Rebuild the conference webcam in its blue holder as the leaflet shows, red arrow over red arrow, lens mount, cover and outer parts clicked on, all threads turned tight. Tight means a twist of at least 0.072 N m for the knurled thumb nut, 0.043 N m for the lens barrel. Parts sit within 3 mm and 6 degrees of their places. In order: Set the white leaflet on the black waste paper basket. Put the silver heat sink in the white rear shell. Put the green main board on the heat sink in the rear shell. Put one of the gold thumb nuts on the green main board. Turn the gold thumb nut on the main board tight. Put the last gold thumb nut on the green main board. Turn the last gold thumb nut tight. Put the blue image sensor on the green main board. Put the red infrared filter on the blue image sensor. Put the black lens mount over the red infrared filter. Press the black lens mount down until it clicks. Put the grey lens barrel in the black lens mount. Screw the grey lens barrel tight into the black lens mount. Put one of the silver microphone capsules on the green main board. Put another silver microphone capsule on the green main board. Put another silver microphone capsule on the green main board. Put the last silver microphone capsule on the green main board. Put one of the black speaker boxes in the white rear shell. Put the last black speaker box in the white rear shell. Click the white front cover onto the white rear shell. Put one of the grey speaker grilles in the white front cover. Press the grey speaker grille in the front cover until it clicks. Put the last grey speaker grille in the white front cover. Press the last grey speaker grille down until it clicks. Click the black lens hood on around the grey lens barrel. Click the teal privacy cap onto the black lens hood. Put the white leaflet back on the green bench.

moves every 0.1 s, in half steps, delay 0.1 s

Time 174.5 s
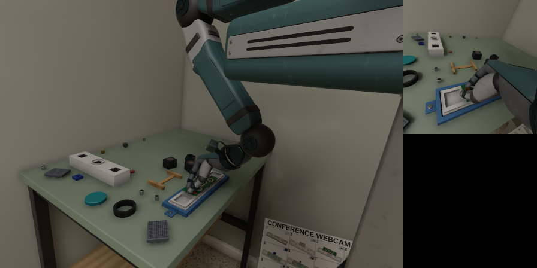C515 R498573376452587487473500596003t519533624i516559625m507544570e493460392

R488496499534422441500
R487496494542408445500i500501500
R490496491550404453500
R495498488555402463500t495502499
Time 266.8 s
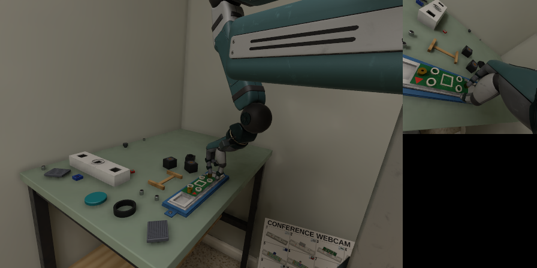C515 R515570395498600504445496583012t515529624i515567626m506544574e511442407

R489526487i502496500
R492518492491498496500
R495508497491502496500
R496502499
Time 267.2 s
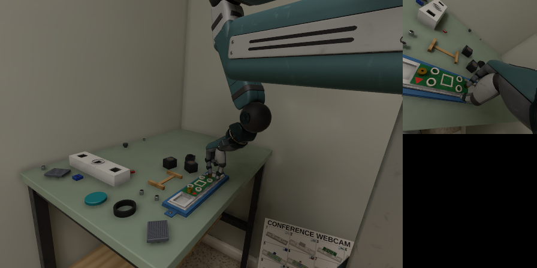C515 R515570395499600502446498584011t515529624i515566626m506544574e511440408

R498496499i502496499
R499494498
R498496499498500499500i499500499
R500500500i498503500
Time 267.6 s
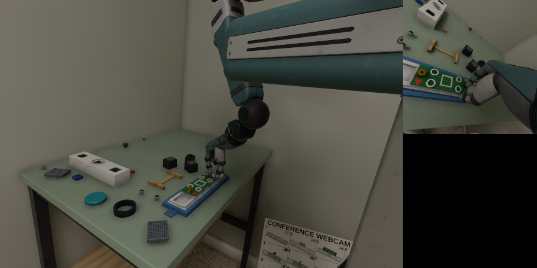C515 R515569395500600500446500584009t515529624i517562625m506544574e512438407

hold
R500500500499502502500
R499500502498508506500i500501500
R498502506497516510500
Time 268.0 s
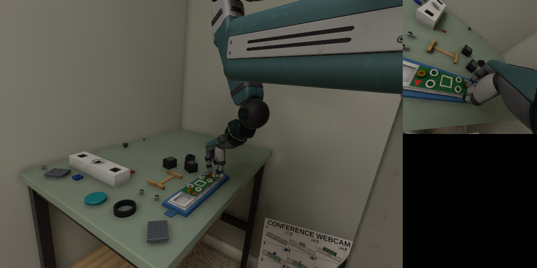C515 R515569395498600500449499586011t515529624i515565625m506544574e512438407

R500502508496522515500
R499502510495528519500
R499502510494530521500
R499502510494530521500
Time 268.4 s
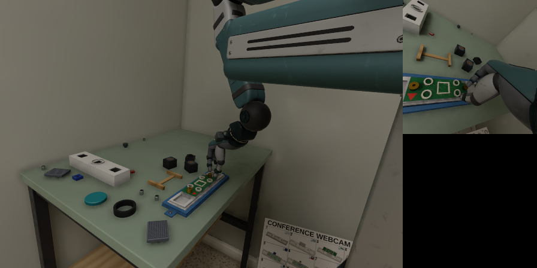C515 R514569397485599498466497594011t515529624i515565625m506544574e514441409

R501502511494530521500
R501502511494528521500
R499502510494528521500
R500502508494526521500
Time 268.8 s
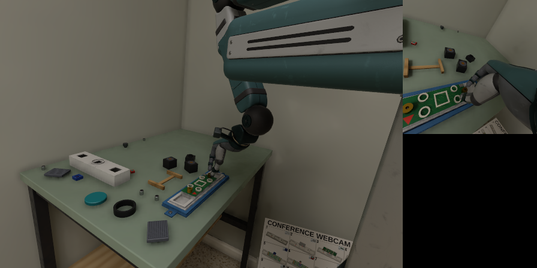C515 R513569399471596498485497599011t515529624i515565625m506544574e515443410

R500504506495522517500
R501508504496516514500
R501516504
R501522502
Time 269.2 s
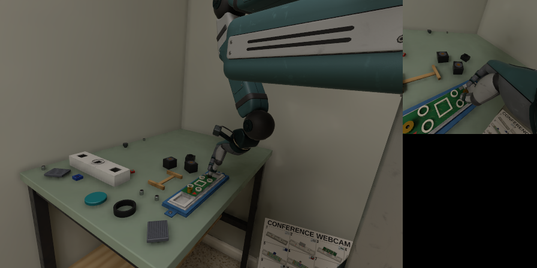C515 R513571401459591500500500600011t515529624i515565625m506544574e516448411

R502516501500500500500
hold
R501502498t500497500
Rt499497500
R500502500501496496500t499498500
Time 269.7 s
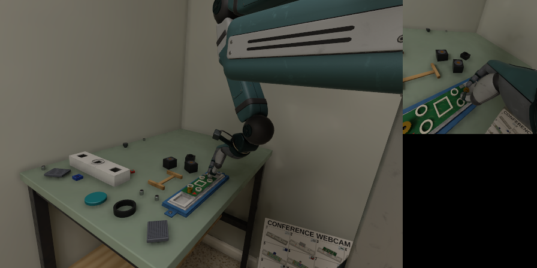C515 R513573401459591500500500600009t516531624i515565625m506544574e516450411

R496500501504476478500t500503500i501496499m500500499
R491498502506452460500t500507499i501492498m500500497
R489498501514430448500t500511497i501489497
R488498499521416444500t498496501i499503501m500500501
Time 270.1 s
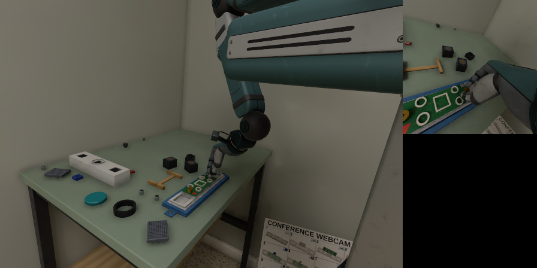C515 R512573401473596497483499598005t517533624i516561624m506544573e515445410

R489498495531410446500t498494501i499504501m500500502
R488502491540408451500t497494501i499505501
R491504487549412457500t499497500m500500501
R494506484557418463500t499505500i500497500
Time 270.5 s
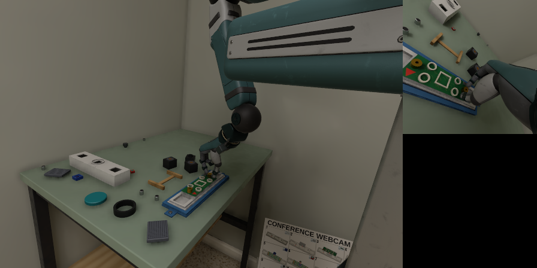C515 R512573401514597521421499561011t515529624i515564625m506544574e508442406

R495508480561430473500t500506500
R495508478550450482500i501496500
R495504486503492497500t501501500
R495502497455536513500t501506498i501493498m500500499
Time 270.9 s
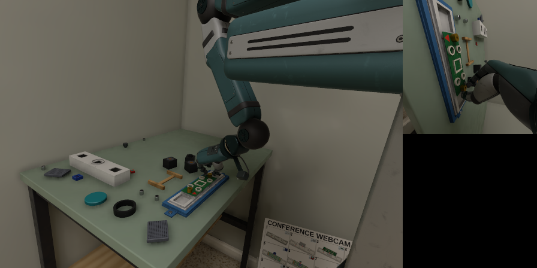C515 R512573401513578561403499522005t515533624i515562625m506544574e504453404

R497500510435568528500t502511496i502489496m500500497
R501502511434584536500t502514496i502488496
R504502509443592545500m500500497
R509504506453596552500t505513496i501492498m500500497
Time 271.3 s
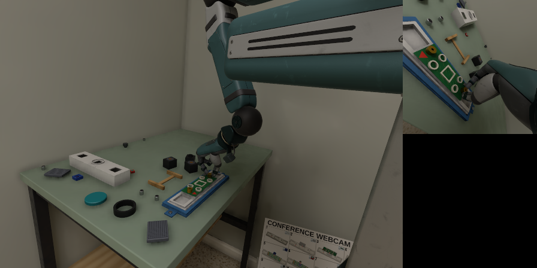C515 R512573401511598515426498567002t511533624i516557624m506544572e510439407

R511504505466598559500t508513497m500500497
R514504502475594564500t507509498i501494498
R513506499484578560500t502503500i500497499m500500501
R509506498495552544500t499498500i500499499m500500502
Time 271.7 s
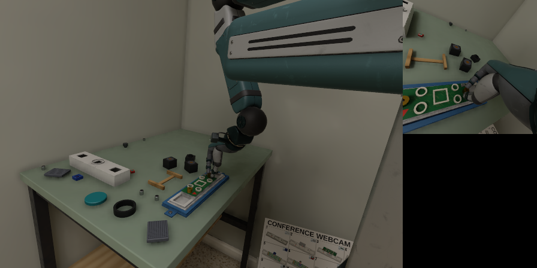C515 R512573401475597496480499598001t510535623i516558625m506544569e515444410

R499504502501504502500t499496500i500501499
R493502504504456462500
R487502503513426441500
R488500499522412440500t499498500
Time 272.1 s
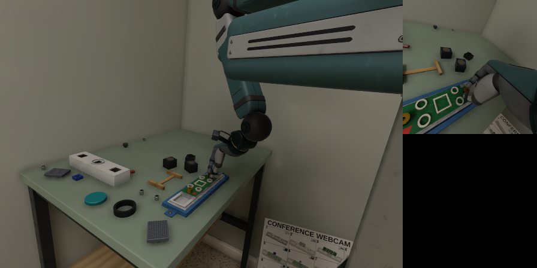C515 R512573401477597496478499597005t510532623i516560624m506544571e514442409

R489500495534406443500
R490500489542404449500t499499500
R491504485554408454500i501498500
R493506481562414461500t506504501i500499501m500499504
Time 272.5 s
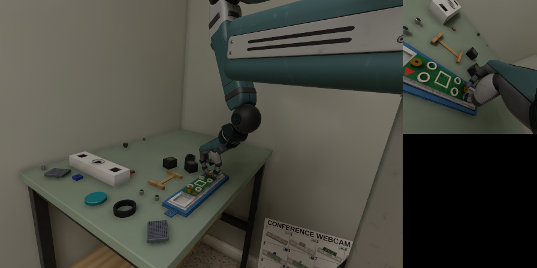C515 R512573401512598516425498567007t509531623i515562624m506544571e510440407

R494506478561430473500t506504501
R495506478546454483500t505504501i500498501
R495504488498496499500t502502500i500499500
R495502503455538515500t502506498i501495498m500500498
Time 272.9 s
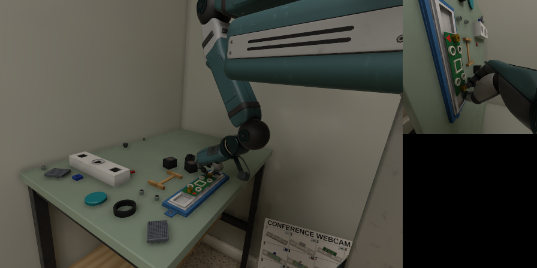C515 R512572401513578561402499522003t514533624i516560625m507543574e504455404

R499500510435568528500t503512496i502491497m500500497
R501502511434586536500t503514495i502490496m500500497
R506502510443594545500t504514496m500500497
R509504506453598552500i501492497m500500497
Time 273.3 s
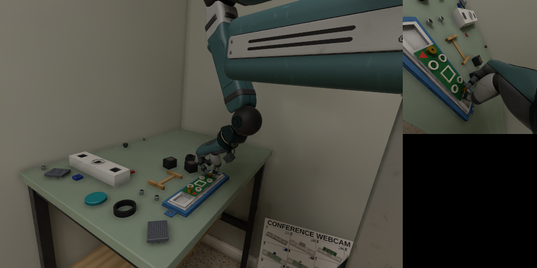C515 R512572401511598514426498568002t510533624i516557624m507543572e510439407

R511504505466598559500t508513497m500500497
R514504502475592564500m500500497
R513506499486576560500
R511506499495558550500t509511497i502489497m500500497
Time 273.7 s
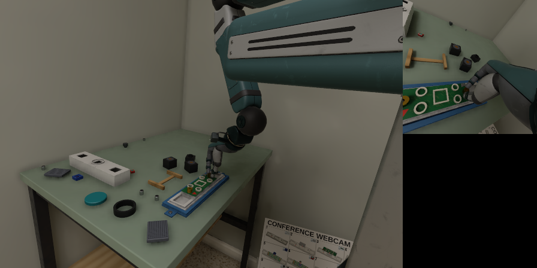C515 R513573400470595497487499599001t510535624i516559624m507544568e516448411

R506506500498532531500
Rt508509497i502488496m500500497
hold
hold
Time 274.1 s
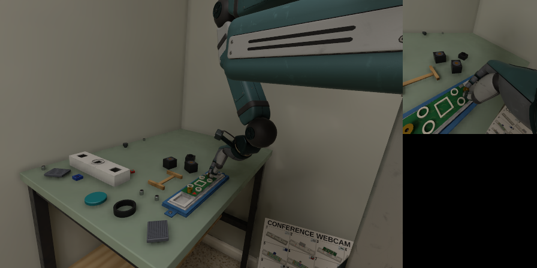C515 R513573400454589503506500600000t512536623i516559625m507544565e517453412

Rt505507498i501491497m500501499
Rt501503499i500497499m500501500
Rt500499500i500501500m500500501
Rt500497500i500504500
Rt500496500i500504500
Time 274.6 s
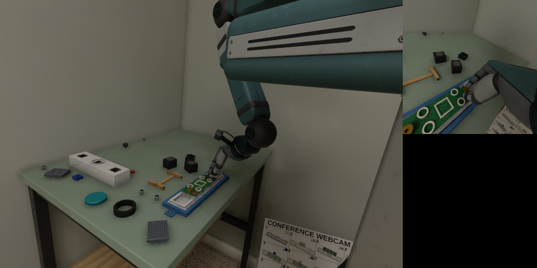C515 R513573400454589503506500600003t511535623i516561625m507544565e517453412

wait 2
Rt501496501
R499502502
Rt501496502
Rt501496502
R500500500
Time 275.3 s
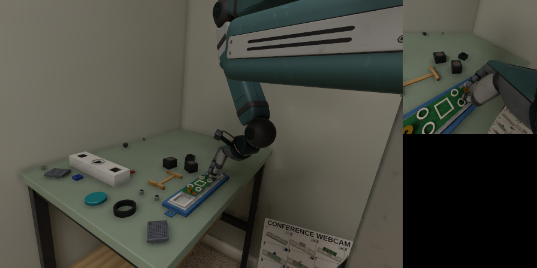C515 R513573401454589503506500600007t512532623i516564625m507544565e517453412

R500490500t500496501
R500480500501498498500
R502482499502492492500t500499500m500500501
R503490497504484486500t502500500i500501500m500498503
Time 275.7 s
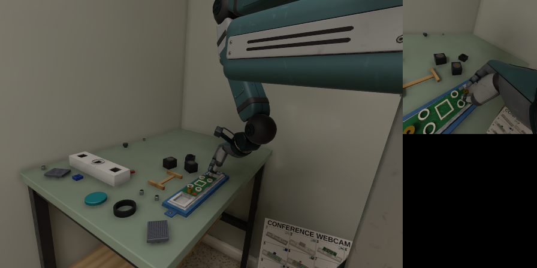C515 R513570401455589503504499600010t512529624i516564625m507544565e517450412

R502498494505478481500m500498504
R502498494506476479500t502500500m499500507
R502498492504474478500m499502504
R502498492504474478500m500501504
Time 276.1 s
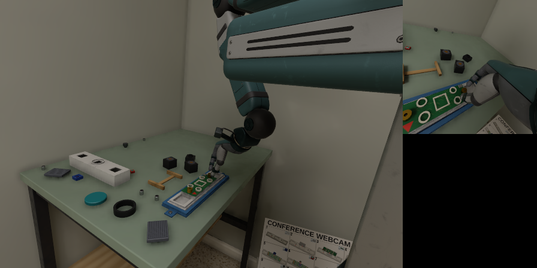C515 R514570399468595500488496599010t514529624i516565625m506542571e516446411

R500498494506474479500
R500498494506472479500m500500502
R502498492504472478500
R502500492503472480500
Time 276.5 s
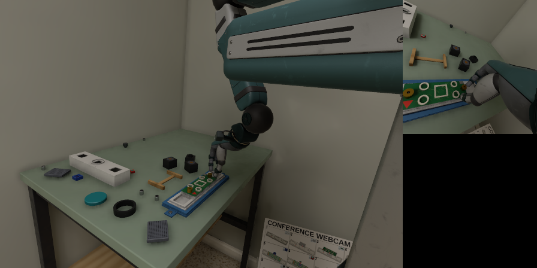C515 R515569398485599499467496594010t514529624i516565625m506543573e515442410

R502500494505474483500
R502498494504478485500
R502498494501484488500
R499500496502490494500
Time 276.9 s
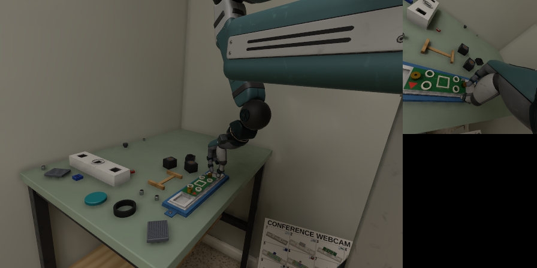C515 R516569396498600500451499587010t514529624i516565625m506543574e514439409

R499500498501496498500
R500500500
hold
hold
hold
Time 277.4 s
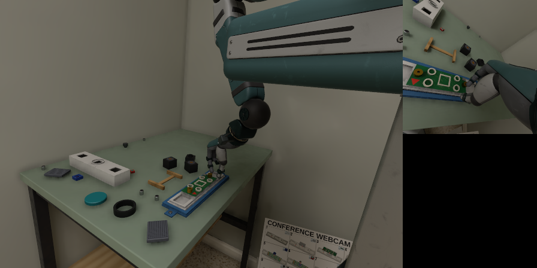C515 R516569396500600500448500586010t514529624i516565625m506543574e513438408

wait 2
R500506500
R502510501
R502514499
R503516497
R503520495i499501501
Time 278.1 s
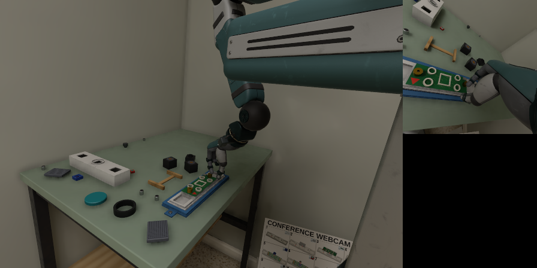C515 R516570396499600501448499586010t514529624i516564625m506543574e513440408

R502524494499498498500
R500526492497496497500
R498526491
R495526488495496497500i500501502
